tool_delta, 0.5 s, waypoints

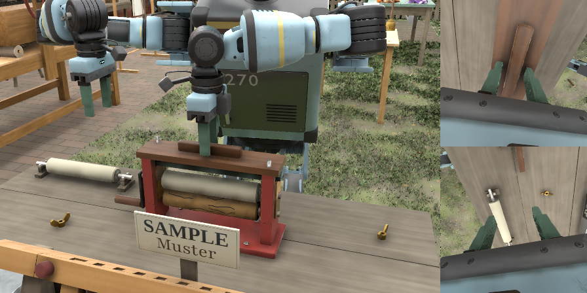R -289 320 992, 0 100 0, -32 0 -95, 62. L -28 366 860, 0 100 0, 32 0 95, 38. Base. Camera 581, -1 39 92, 100 1 0

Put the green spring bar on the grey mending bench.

R508501490 L499500488500500500462
